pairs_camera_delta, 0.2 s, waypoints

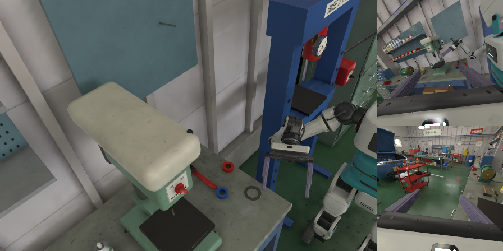R 327 220 972, -26 86 -43, -92 -9 38, 128. L 861 299 687, -90 -16 40, 42 -48 77, 128. Camera 2107, -10 -72 -69

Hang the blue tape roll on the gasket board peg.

R: position x=-13 y=+4 z=+30 rotation rx=+2.7 ry=+6.0 rz=+1.4 grip=-40 | L: position x=+0 y=+0 z=+0
